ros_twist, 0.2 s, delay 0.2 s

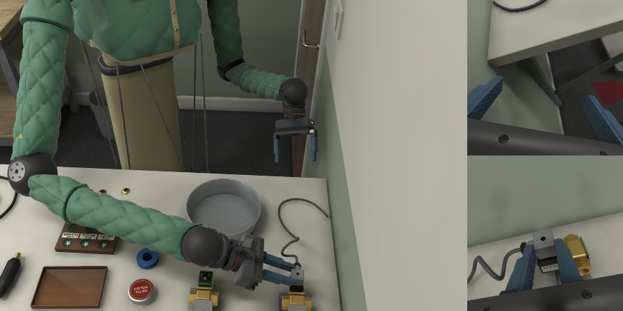R 932 -34 80, 52 75 -40, 82 -57 0, 27. L 563 255 -1, 64 -36 -68, -73 -56 -40, 110. Camera 1372 -424 989, -63 36 -69, 49 87 0

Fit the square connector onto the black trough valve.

right_twist: {linear: {x: 0.002, y: 0.002, z: -0.012}, angular: {x: 0.00, y: 0.00, z: 0.00}}
right_gripper: {position: 0.000}
left_twist: {linear: {x: 0.000, y: 0.000, z: 0.000}, angular: {x: 0.00, y: 0.00, z: 0.00}}
left_gripper: {position: 0.110}
